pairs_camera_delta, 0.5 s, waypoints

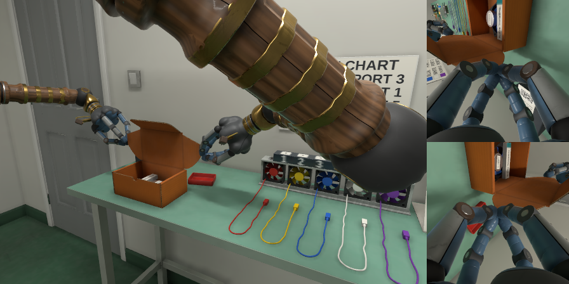R -24 38 866, -71 46 52, -2 -76 64, 6, tips 0 -14 178, 10 -1 179, 0 12 180, -10 -1 179. L -356 -9 1044, 72 65 -24, -70 67 -25, 0, tips 0 12 178, 14 3 179, 1 -7 176, -13 2 179. Base. Camera 416, 0 -97 -25

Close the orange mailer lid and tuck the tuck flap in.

R: position x=-8 y=+3 z=-12 rotation rx=+0.1 ry=+0.0 rz=+0.0 grip=-6 thumb thumb_x=+0 thumb_y=+2 thumb_z=-1 index index_x=-5 index_y=+0 index_z=-3 middle middle_x=+2 middle_y=-6 middle_z=-3 ring ring_x=+4 ring_y=+2 ring_z=-2 | L: position x=-6 y=+3 z=-12 rotation rx=-0.2 ry=-0.2 rz=+0.3 thumb thumb_x=+0 thumb_y=-3 thumb_z=-1 index index_x=-5 index_y=-1 index_z=-2 middle middle_x=-1 middle_y=+1 middle_z=+0 ring ring_x=+5 ring_y=+1 ring_z=-2 | base forward=+0 left=+0 turn_left=+0.0
